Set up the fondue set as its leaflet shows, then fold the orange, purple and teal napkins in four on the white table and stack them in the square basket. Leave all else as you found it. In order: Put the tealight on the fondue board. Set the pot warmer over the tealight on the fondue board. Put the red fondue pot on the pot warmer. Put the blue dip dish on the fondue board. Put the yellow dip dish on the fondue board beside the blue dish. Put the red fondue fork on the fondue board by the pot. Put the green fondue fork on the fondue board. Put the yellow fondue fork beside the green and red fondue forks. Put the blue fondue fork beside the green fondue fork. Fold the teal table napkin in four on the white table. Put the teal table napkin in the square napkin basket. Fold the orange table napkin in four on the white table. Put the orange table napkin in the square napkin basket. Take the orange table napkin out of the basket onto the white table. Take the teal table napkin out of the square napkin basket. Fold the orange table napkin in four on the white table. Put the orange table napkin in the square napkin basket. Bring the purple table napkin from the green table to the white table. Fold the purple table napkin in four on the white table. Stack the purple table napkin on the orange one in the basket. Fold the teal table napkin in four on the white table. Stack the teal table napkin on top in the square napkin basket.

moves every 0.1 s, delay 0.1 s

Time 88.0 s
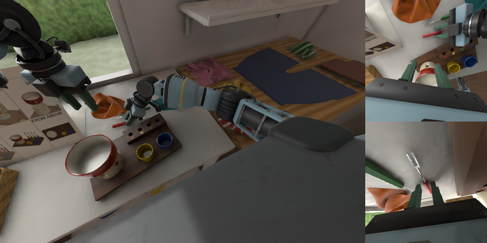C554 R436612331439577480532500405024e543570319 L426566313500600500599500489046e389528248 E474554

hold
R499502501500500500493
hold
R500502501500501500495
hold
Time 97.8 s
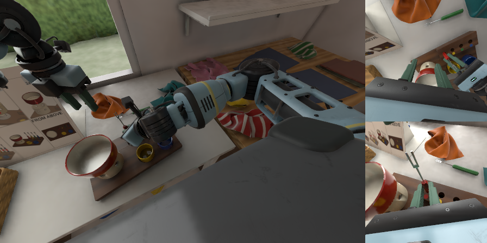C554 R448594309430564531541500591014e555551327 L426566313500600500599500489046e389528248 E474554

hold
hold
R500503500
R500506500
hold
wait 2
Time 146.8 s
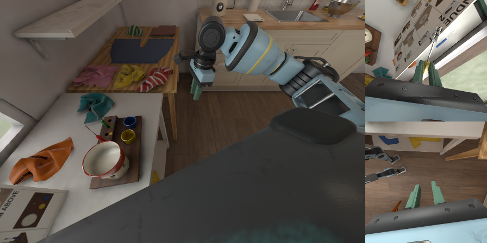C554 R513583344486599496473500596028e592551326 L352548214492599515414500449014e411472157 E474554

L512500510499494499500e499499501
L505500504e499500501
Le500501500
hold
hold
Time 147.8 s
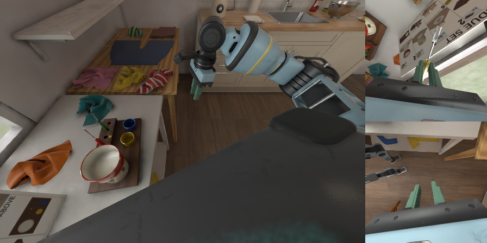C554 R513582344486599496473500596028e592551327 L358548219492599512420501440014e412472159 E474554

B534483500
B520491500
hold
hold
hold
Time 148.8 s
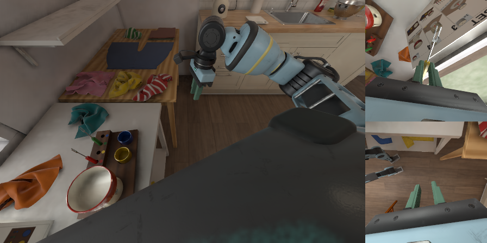C554 R513583344486599496473500596028e592551325 L358548219492599511420500440014e412472158 E474554

hold
hold
L504500508499496498500e493502504
L508501516497493495500e486504510
L511502524496490492500e479506515
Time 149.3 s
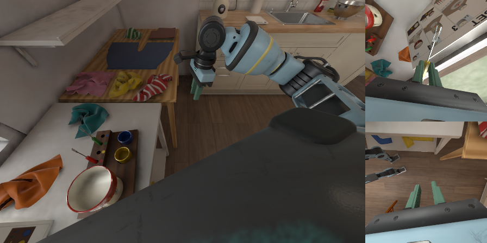C554 R513583344486599496473500596028e592551326 L359548220492599511421501438014e411472158 E474554

L514502529495487490500e475508518
L515502530495485490500e473510520
L515503529495485490500e473512520
L515504529496486490500e474514520
L515505529496486490500e475515521
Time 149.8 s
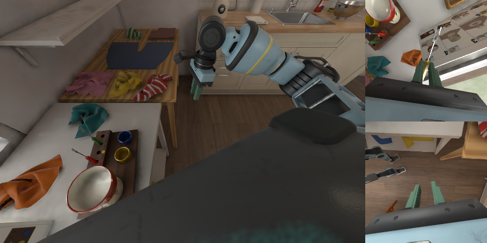C554 R513583344486599496473500596028e592551326 L366549235508600502439506421014e398476168 E474554

L515505528495486490500e479513524
L515505527495486490500e485507527
L515506527495486490500e486508525
L515505527495486491500e487509525
L514507526495485490500e492506526
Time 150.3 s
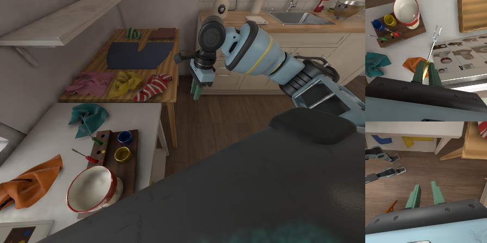C554 R513583344486599496473500596028e592551325 L373551249525597498460508409014e388482182 E474554

L514507525496485490500e495503525
L515507525496486490500e493507522
L515507524496486491500e490512519
L514508523496486490500e491512519
L514507524497487488500e493511519
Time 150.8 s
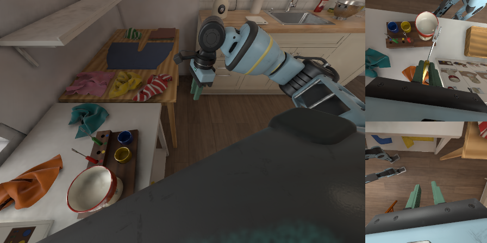C554 R513583344486599496473500596028e592551326 L382556264544590498490503401014e383486195 E474554

L515509523499490486500
L516511523501492484500
L515513522503493484500
L515516522503494483500
L514518522503494483500
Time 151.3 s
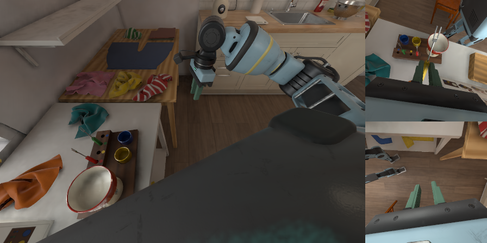C554 R513583344486599496473500596028e592551326 L391561276566575507508502400014e378494204 E474554

L514519521503493484500
L514521520503493484500
L514523519503493483500
L513523519503493483500
L512523517502493484500
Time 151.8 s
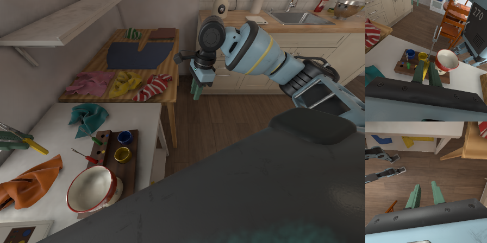C554 R513583344486599496473500596028e592551326 L398572288584551518520502402014e373509212 E474554

L509519513502495487500
L506512509502496492500
L503506504501498496500
L502502501
hold
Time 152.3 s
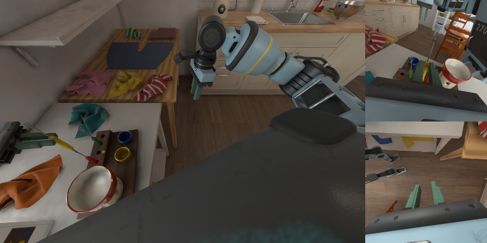C554 R513583344486599496473500596028e592551325 L402580294591532527528500404014e371520217 E474554

hold
hold
hold
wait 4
Le503495503
Le506489509
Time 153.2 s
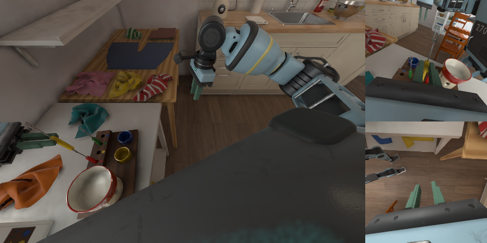C554 R513583344486599496473500596028e592551326 L403580294591532527528500404014e371520217 E474554

Le508486514
Le509486514
Le510486516
Le511487516
Le508491512
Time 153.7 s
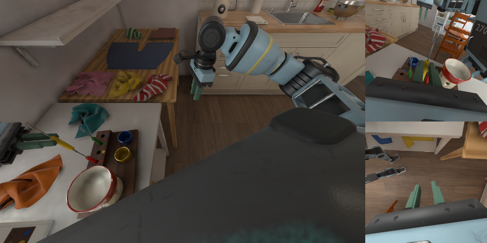C554 R513583344486599496473500596028e592551326 L403580294591532527528500404014e375514224 E474554

hold
hold
hold
hold
L503502502
L507506503e499504500
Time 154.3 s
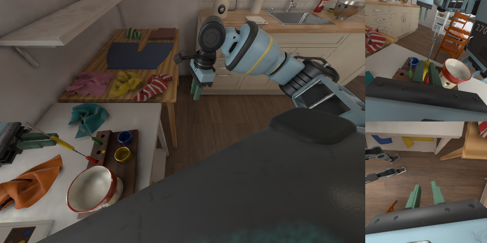C554 R513583344486599496473500596028e592551326 L403580294591532527528500404014e377512227 E474554

L511510505e497508498
L512513506499499500500e496512500
L510514506e496513500
L509517504e494516499
L507516504e496517498
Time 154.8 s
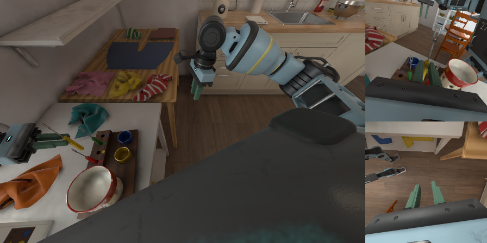C554 R513583344486599496473500596028e592551325 L408586296591532527529499404014e375516227 E474554

L506518503e497517502
L504514502
L502508502
L501505500
hold
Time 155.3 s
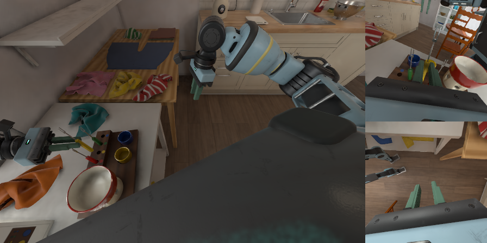C554 R513583344486599496473500596028e592551326 L411593298591532527529499404014e374524228 E474554

hold
L500500500
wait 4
L501503501
L503506501
L504509502
L504510502
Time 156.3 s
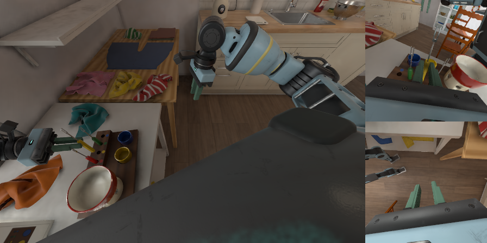C554 R513583344486599496473500596028e592551326 L411595298591532527529499404014e374525229 E474554

L503509502
L502506501500500501500
hold
hold
L500500500
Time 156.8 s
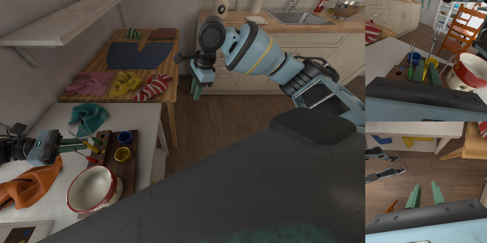C554 R513583344486599496473500596028e592551326 L413599299590533527529500404014e375527230 E474554

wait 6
L500503500
L500506500
L500507500
L500507500
L500504500
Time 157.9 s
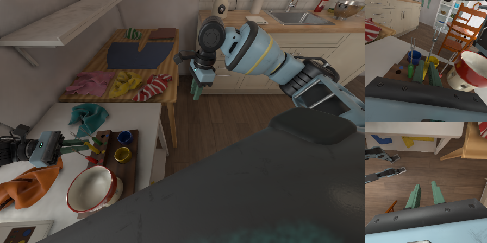C554 R513583344486599496473500596028e592551326 L413601299591533527529500404014e375528231 E474554

hold
hold
L500505500
L500509500
L500511500
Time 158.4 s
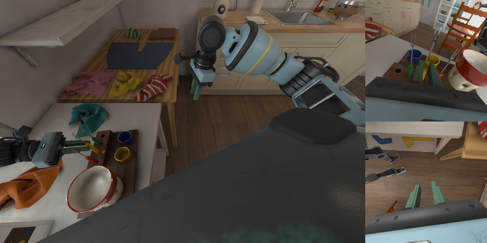C554 R513583344486599496473500596028e592551326 L413603299590533527529500404014e375529232 E474554

L500509500
L500506500
L500502500
hold
hold
hold
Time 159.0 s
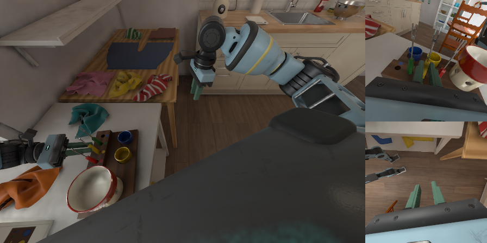C554 R513583344486599496473500596028e592551326 L413606299590533527529500404014e376532233 E474554

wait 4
L500503500
L500506500
L500505500
hold
hold
L500500500500500500511
